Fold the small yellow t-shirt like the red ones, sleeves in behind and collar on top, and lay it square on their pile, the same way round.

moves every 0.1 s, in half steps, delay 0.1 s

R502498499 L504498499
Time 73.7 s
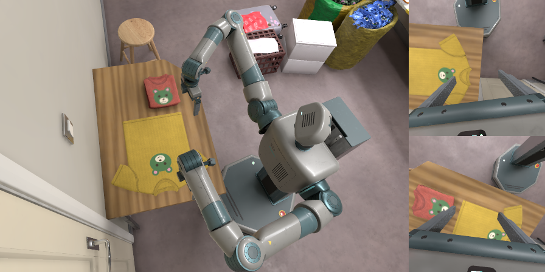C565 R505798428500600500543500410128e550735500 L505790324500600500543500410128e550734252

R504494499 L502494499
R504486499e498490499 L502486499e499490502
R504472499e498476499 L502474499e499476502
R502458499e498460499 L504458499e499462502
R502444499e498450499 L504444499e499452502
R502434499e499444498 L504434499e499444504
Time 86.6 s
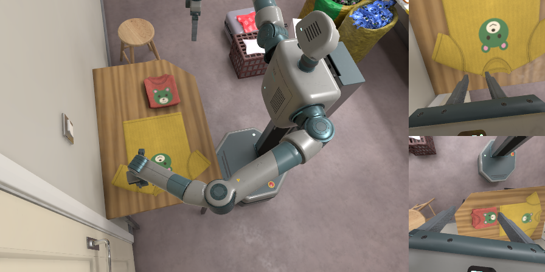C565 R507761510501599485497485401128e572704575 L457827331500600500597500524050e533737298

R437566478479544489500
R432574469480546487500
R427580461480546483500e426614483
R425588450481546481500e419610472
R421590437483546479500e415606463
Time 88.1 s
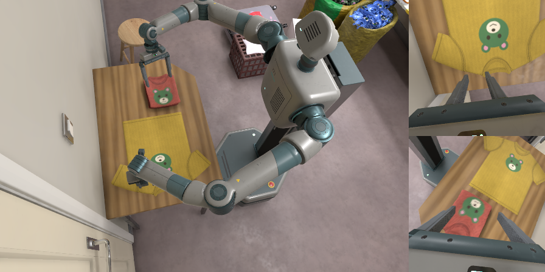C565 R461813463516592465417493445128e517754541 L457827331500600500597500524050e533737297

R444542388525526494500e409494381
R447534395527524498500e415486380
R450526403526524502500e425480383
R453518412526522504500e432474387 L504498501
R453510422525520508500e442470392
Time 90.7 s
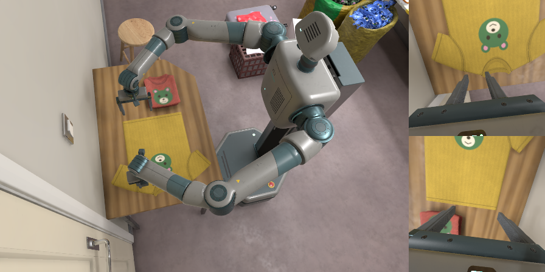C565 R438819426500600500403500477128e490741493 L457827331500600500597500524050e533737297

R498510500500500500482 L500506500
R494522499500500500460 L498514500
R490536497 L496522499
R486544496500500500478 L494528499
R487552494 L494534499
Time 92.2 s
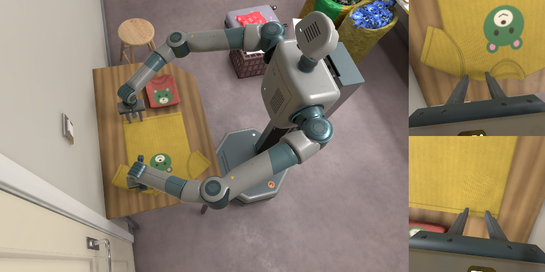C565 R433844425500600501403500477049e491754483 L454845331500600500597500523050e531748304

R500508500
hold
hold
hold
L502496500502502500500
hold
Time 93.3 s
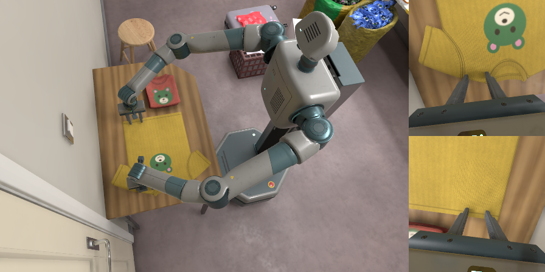C565 R432846425500600501403500477049e492755482 L454846331500600500597500523050e531750305

hold
L504496501
L504496503
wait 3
R504500501 L502500500
R504502501 L502502500
R504504501 L504504501
R502504500 L504506501
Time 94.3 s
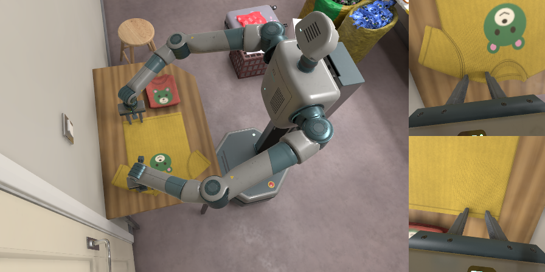C565 R433847425500600501403500477049e492755482 L454847331500600500597500523050e531750305

R502504500 L504506501
R502504500 L502508500
R502506500 L502506500
R504506501 L502506500
R504506501 L502506500
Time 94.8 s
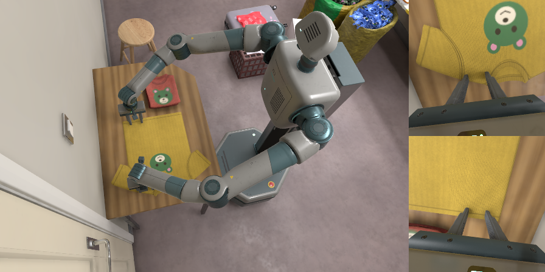C565 R432848425500600501403500477049e492756481 L454848331500600500597500523050e531751306

R502506500 L502508500
R502508500 L502508500
R502508500
L502506500
R502506500
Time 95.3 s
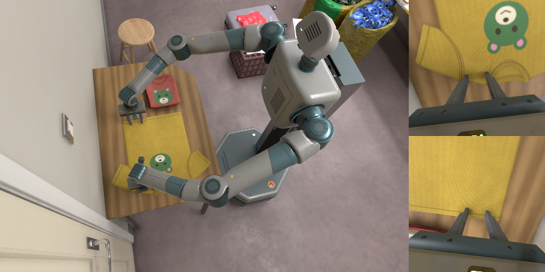C565 R433849425500600501403500477049e492757481 L454849331500600500597500523050e531751306

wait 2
R502506500500500500494 L502506500500500500493
R502504500
L502504500
R504504501 L504504501
R504504501500500500495 L504504501500500502495
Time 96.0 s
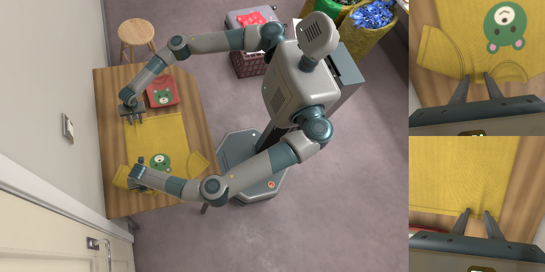C565 R432849425500600501403500477043e492757481 L454849331500600501597500523043e531751307

hold
L504506501
hold
R502504500500500500495 L502504500500500500495
hold
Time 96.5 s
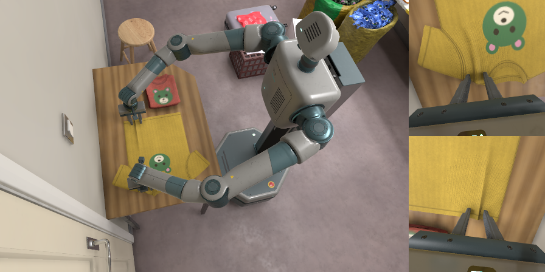C565 R433849424500600501403500477038e492757481 L454849331500600501597500523038e531751306

L502506500
hold
R504504501500500500495 L504504501498500500495
hold
L504506501
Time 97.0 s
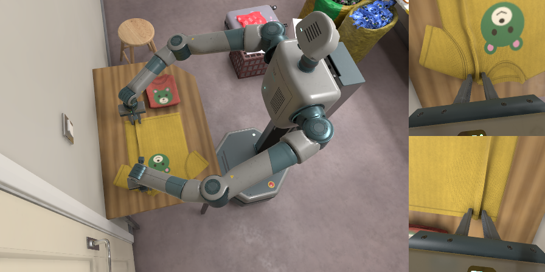C565 R432849424500600500403500477029e492757481 L454849331500600501597500523029e531751306

L502506500500500500500
R502504500500500500494 L502506500500500500494
hold
R502506500 L504504501
hold
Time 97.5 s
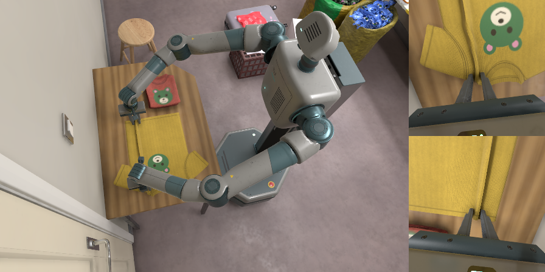C565 R433849424500600500403500477023e492757481 L454849331500600500597500523023e530751307

R504504501500500500496 L504506501500500500495
hold
hold
hold
R502504500500500500494 L504506501500500500495
hold
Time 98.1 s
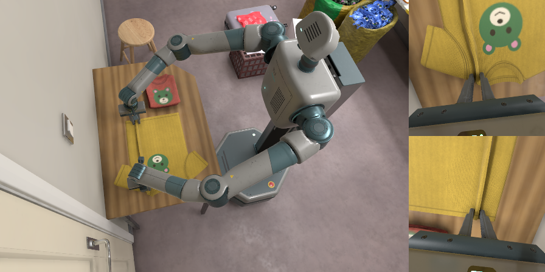C565 R433849424500600500403500477019e492757481 L454849331500600500597500523019e531751307

hold
hold
R502506500500500500496 L504504501500500500495
hold
R504504503 L502506500
hold
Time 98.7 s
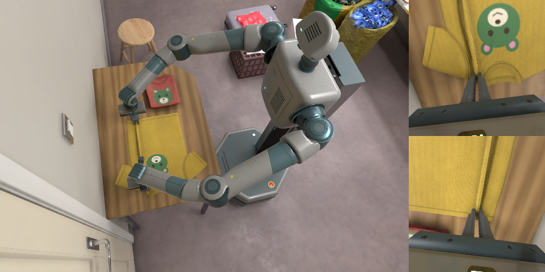C565 R432849424499600500403500477010e492757481 L454849331500600501597500523008e531751306

R504504503500500500496 L502506500500500500497
hold
R504506501500500498503 L504506499500500500503
hold
R504504501500500498495 L504506499498500500495
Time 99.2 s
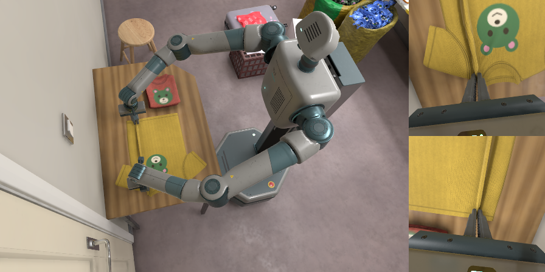C565 R433849424500600500403500477005e492757481 L454849331500600501597500523006e531751306

hold
hold
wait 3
R502506500
L504504501
hold
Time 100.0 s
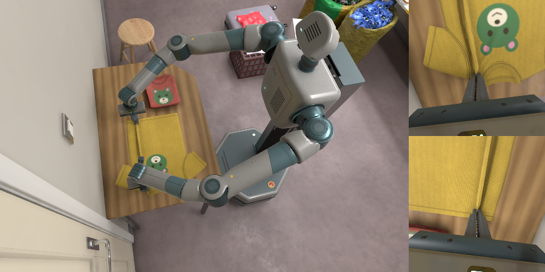C565 R432849424500600500403500477003e492757481 L454849331500600500597500523004e531751307

hold
R502498500 L502498498
R502492500500500502500 L502492498500500502500
R500482500 L502482498
R500472500 L500472498
R498464498499500504500 L500464498500500502500
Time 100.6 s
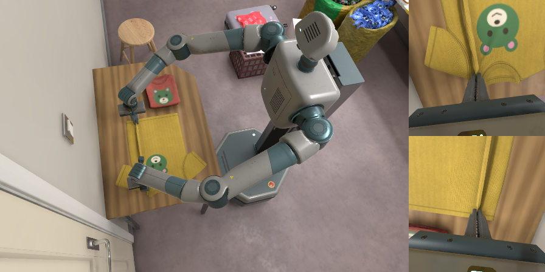C565 R432848424500600500403500477003e492756481 L454848331500600500597500523004e531751306

R498458498 L498460498500500502500
R496456497497498504500 L499456496499500504500
R496452497 L497452495
R497450495497500504500 L497448495499500504500
R495444495499500504500 L495444495499500504500
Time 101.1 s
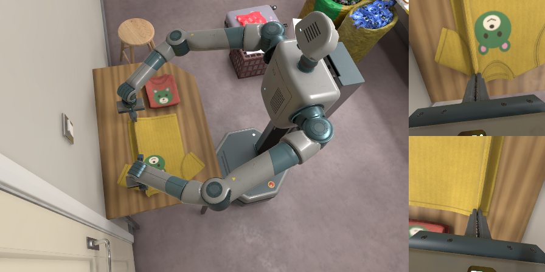C565 R431840424498600499403498476003e491752484 L453840330498600500597502523004e532746302

R492440497499500504500 L495442495499500504500
R490436497499500504500 L493436495499500506500
R491434495499500506500 L493434495
R489430494499500506500 L493432493497500506500
R489430494499500506500 L491428493497500506500
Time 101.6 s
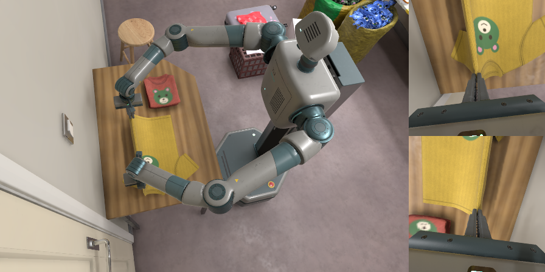C565 R429828423495600499403494477003e490746486 L451828329494600499597506523004e532739299

R489426494499500508500 L489426492497500508500
R487424494499500508500 L489424494499500508500
R485422494499500508500 L487424494499500508500
R485422492497500508500 L485422492499500508500
R485422492497500508500 L485422492497500508500
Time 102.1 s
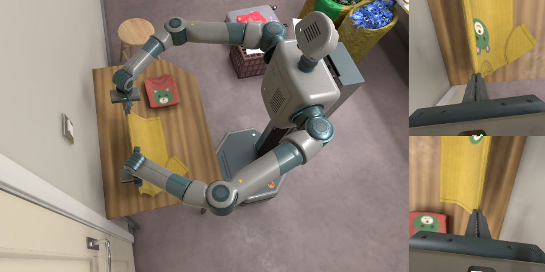C565 R426813421490599498403490477003e489739488 L449813328489599498597511523004e533731296

R483420491498500510500 L483420491497500508500
R481420491498500510500 L483420491497500508500
R481420491498500510500 L481420491498500510500
R481422491498500510500 L481422491498500510500
R481422491498500510500 L481422491498500510500
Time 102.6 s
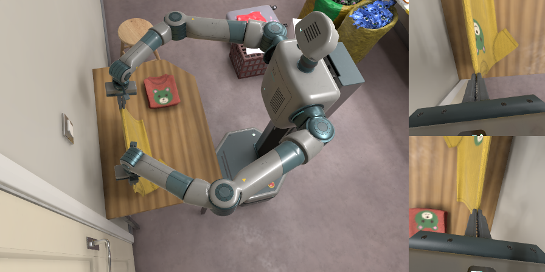C565 R422798419484599496404483477003e488731488 L445798326484599496596516523004e534723295

R479424493498500510500 L481424491497500510500
R479424493497500510500 L479424491497500510500
R479428493497500510500 L479426493497500510500
R481430493498500510500 L479430493498500510500
R481434493498500510500 L479432493498500510500
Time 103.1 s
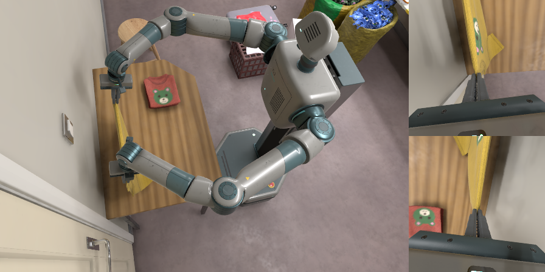C565 R418783418478597494405477477003e488724487 L440783324478597495595523522004e535716294

R481434491498500510500 L481436491498500510500
R481438491498500510500 L481438491497500510500
R483442493498500510500 L483444493497500510500
R483446493499500508500 L483448493497500508500
R485452494499500508500 L485450494499500508500
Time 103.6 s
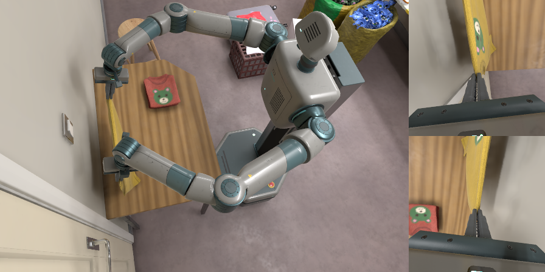C565 R413771416472596493407471477003e488717485 L436772322472596493593529522004e535711295

R487454494497500508500 L485454494499500508500
R486458496 L487460494
R488462496499500506500 L488462496499500506500
R490468497499500506500 L490466497499500506500
R492474497 L492472497
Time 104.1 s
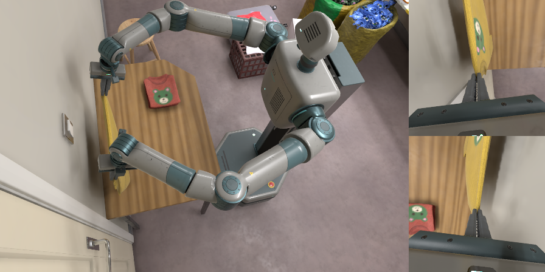C565 R410763415468594492408467478003e488713484 L433763321468594493592533522004e535707296

R496482497
L500490500
R502494500 L502496500498500502500
hold
hold
